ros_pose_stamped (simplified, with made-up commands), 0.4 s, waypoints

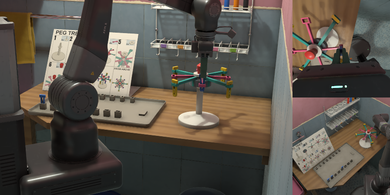R 531 10 218, 1 2 -100, -51 -86 -2, 7. Base. Camera -300 -1208 609, 43 85 -31, 90 -45 1
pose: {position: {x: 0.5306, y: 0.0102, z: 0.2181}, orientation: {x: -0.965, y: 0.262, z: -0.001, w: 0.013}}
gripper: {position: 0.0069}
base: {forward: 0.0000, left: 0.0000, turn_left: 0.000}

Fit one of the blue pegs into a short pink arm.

pose: {position: {x: 0.5304, y: 0.0111, z: 0.2076}, orientation: {x: -0.965, y: 0.262, z: -0.001, w: 0.013}}
gripper: {position: 0.0000}
base: {forward: 0.0001, left: -0.0001, turn_left: 0.000}
